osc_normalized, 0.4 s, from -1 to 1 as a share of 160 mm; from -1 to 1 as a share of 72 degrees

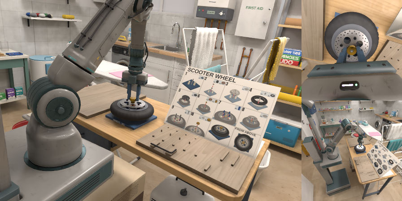R 541 67 108, 0 0 -100, 28 -96 0, 31. Base. Camera -304 -491 482, 82 45 -35, 51 -85 10

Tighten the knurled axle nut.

[-0.001, -0.002, 0.000, -0.001, 0.000, -0.159, 0.99, 0.000, 0.000, 0.000]
